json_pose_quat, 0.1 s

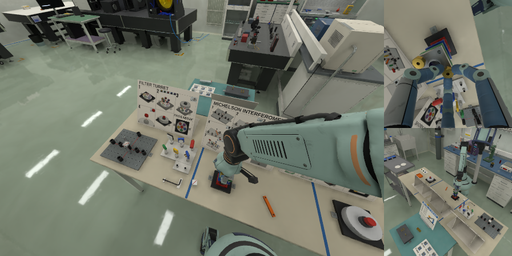R 264 172 163, 1 0 -100, -57 82 -1, 17, tips 0 -17 146, 13 8 146, -15 9 147. Base. Camera 41 235 699, 59 20 -78, 33 -95 0
{"arm": {"position": [0.264, 0.172, 0.163], "rotation": [0.006, -0.297, 0.955, -0.002], "gripper": 0.017, "thumb": [0.000, -0.017, 0.146], "index": [0.013, 0.008, 0.146], "middle": [-0.015, 0.009, 0.147]}, "base": [0.000, 0.000, 0.000]}

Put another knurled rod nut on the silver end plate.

{"arm": {"position": [0.264, 0.172, 0.164], "rotation": [0.005, -0.053, 0.999, -0.003], "gripper": 0.002, "thumb": [0.001, -0.009, 0.142], "index": [0.002, 0.001, 0.139], "middle": [-0.007, 0.005, 0.143]}}
